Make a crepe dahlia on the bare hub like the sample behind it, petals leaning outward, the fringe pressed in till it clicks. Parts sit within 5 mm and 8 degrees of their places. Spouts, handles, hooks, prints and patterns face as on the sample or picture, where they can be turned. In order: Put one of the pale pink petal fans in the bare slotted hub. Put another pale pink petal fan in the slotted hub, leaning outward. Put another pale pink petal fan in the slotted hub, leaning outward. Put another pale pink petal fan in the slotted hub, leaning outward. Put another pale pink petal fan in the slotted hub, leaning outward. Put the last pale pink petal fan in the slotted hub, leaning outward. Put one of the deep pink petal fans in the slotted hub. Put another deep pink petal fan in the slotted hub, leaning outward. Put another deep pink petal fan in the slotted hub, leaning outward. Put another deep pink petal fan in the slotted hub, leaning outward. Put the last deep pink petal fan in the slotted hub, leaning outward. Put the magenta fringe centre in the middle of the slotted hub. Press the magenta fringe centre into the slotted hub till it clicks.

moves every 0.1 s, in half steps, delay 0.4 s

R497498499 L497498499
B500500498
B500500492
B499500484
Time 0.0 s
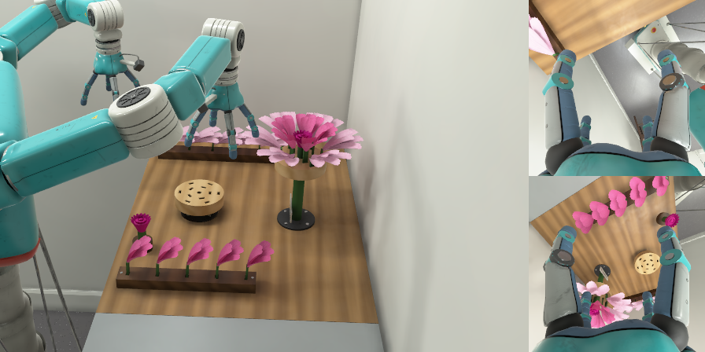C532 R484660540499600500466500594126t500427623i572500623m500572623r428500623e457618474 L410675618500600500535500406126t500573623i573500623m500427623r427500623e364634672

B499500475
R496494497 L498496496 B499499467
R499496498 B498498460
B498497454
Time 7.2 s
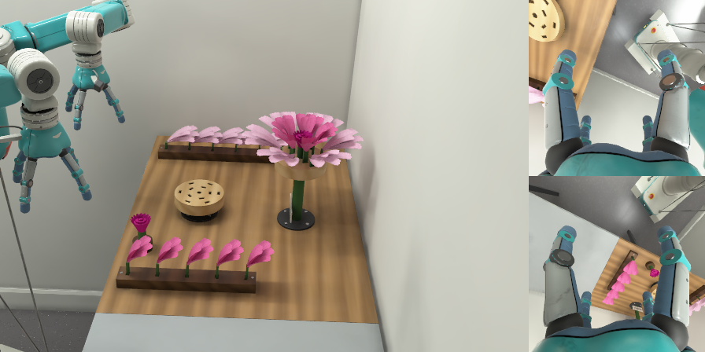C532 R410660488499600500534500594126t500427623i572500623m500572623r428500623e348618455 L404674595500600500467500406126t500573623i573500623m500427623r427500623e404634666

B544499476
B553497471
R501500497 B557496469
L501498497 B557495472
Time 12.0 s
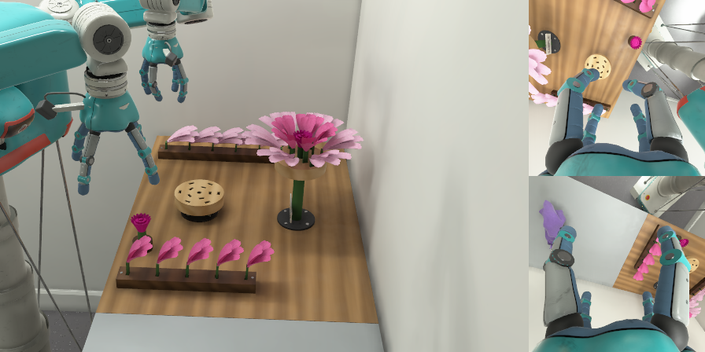C532 R446632461499600500543500590126t500427623i572500623m500572623r428500623e381592434 L451647568500600500457500410029t500508620i535500627m500465627r465500627e460617636

Lt500493488m500518490
Lm500517489
Lm500516489
L496496500m500515488
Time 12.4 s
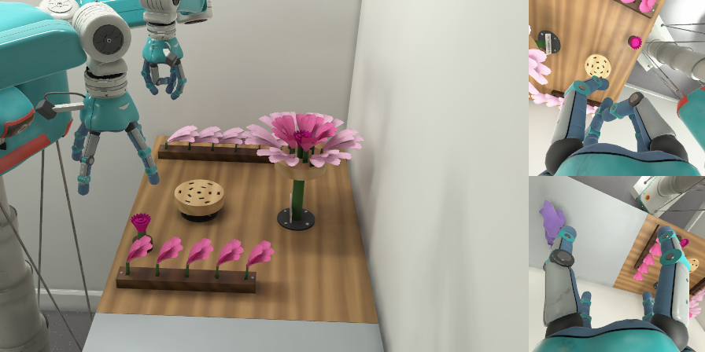C532 R446632461499600500543500590126t500427623i572500623m500572623r428500623e381592434 L451647568500600500457500410000t500479591i522500623m500489620r478500623e460617636

Lt500498496m500515488
L496496502m500514487
Lm500514487
Lm500513487
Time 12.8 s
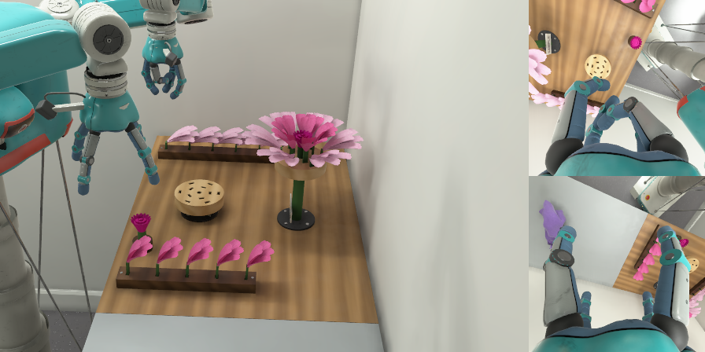C532 R446632461499600500543500590126t500427623i572500623m500572623r428500623e381592434 L451646568500600500457500410000t500479588i522500623m500498613r478500623e460617636

Lm500512487
Lt500497499m500512486
L494502501499496503500m500512486
L488510502498490510500m500511486
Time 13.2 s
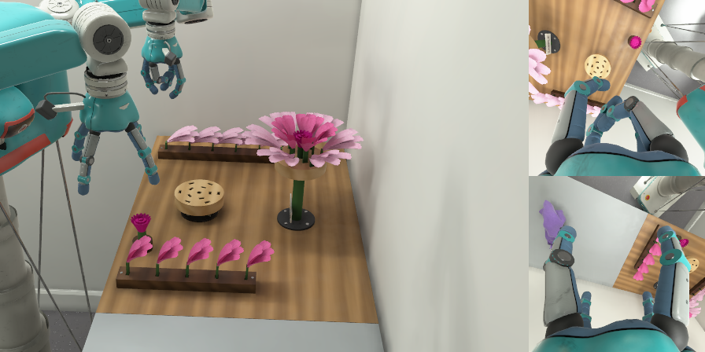C532 R446632461499600500543500590126t500427623i572500623m500572623r428500623e381592434 L450646568500600500457500410000t500479585i522500623m500502607r478500623e460617636

L481520503497484515500m500511486e495510516
L474526502496476522500m500510486e491506522
L466532504495468530500m500510486e487506531
L459536503494460537500m500510486e483510538
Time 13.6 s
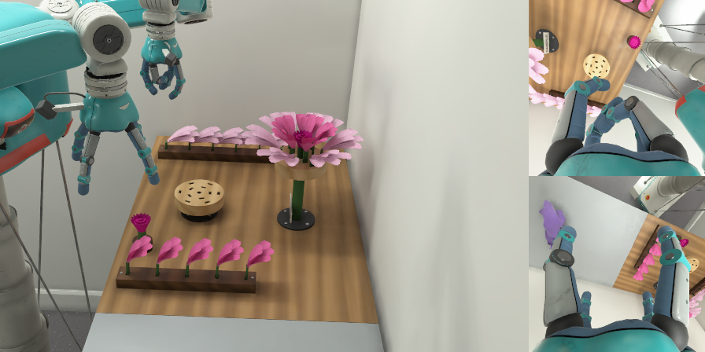C532 R446632461499600500543500590126t500427623i572500623m500572623r428500623e381592434 L449648568497600500461498408000t500479584i522500623m500503603r478500623e459618636

L452538502496452545500e480510544
L449536502499442550500m500510486e476510546
L450532499503432555500e473506548
L453530495507422562500e468506555
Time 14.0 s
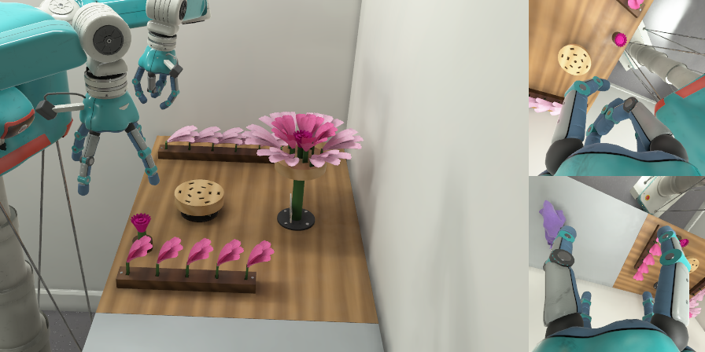C532 R446632461499600500543500590126t500427623i572500623m500572623r428500623e381592434 L441656568473596491489488401000t500478582i522500623m500503601r478500623e457619643

L458526493512414566500t500499503m500510486e464506552
L470522491516406570500e460500554
L486520491522398574500m500509486e454498555
L506524495526392577500m500509486e450488555
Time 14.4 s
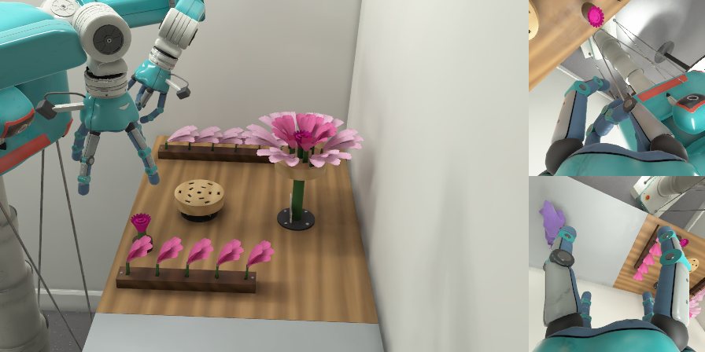C532 R446632461499600500543500590126t500427623i572500623m500572623r428500623e381592434 L430663567445578471545499411000t500477582i522500623m500504600r478500623e451621653

L524536503530388579500e451486545
L546542515534384579500
L556558534539382579500
L562572556539380576500
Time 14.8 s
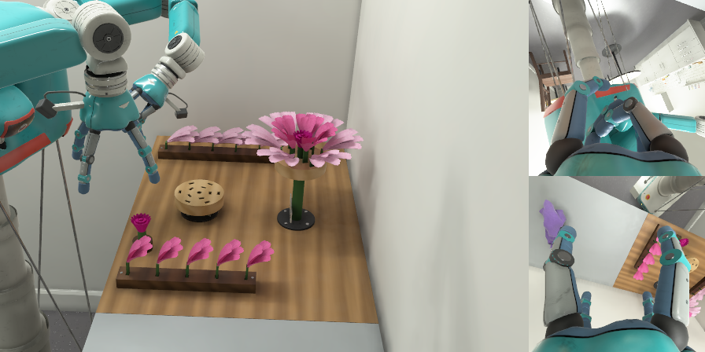C532 R446632461499600500543500590126t500427623i572500623m500572623r428500623e381593435 L429668564445553435582548469000t500477581i522500623m500504598r478500623e441620664

L562580581539380572500
L553586608539382567500
L540588630538386561500
L522584644538390552500
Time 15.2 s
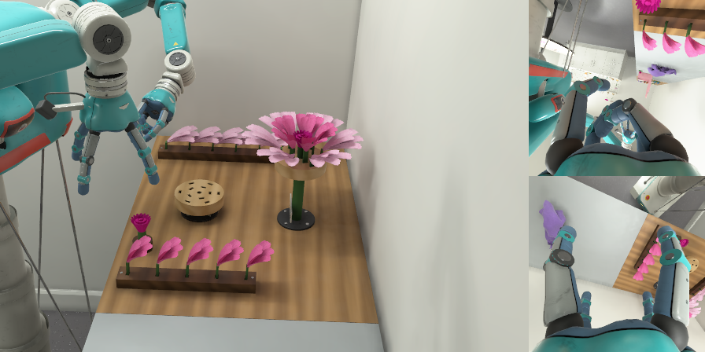C532 R446632461499600500543500590126t500427623i572500623m500572623r428500623e381592434 L442682573484552416531583545000t500477581i522500623m500504597r478500623e431615673

L505574653539396545500
L489562657537402537500
L473548653536412531500
L463532638535422525500
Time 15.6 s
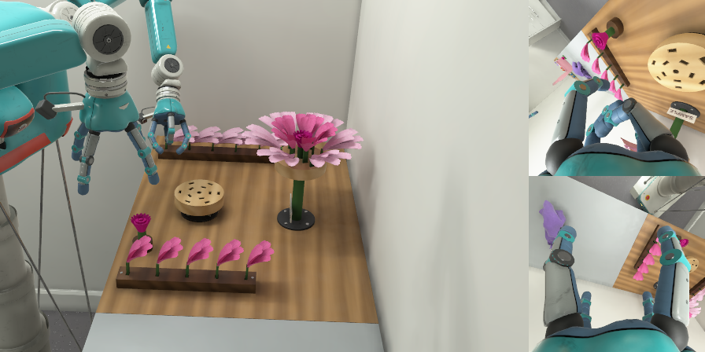C532 R446632461499600500543500590126t500427623i572500623m500572623r428500623e381592434 L451702602522575438448563558000t500477581i522500623m500505596r478500623e421607677

L459520620531434520500
L460510602525446514500
L465504581521460510500
L474500554516472505500
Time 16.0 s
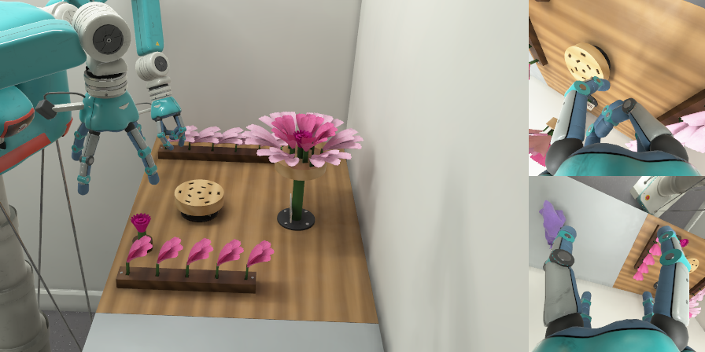C532 R446632461499600500543500590126t500427623i572500623m500572623r428500623e381592434 L446711631531591473412538528000t500477581i522500623m500505597r478500623e415599678

L484498531511484503500
hold
L498498501
hold
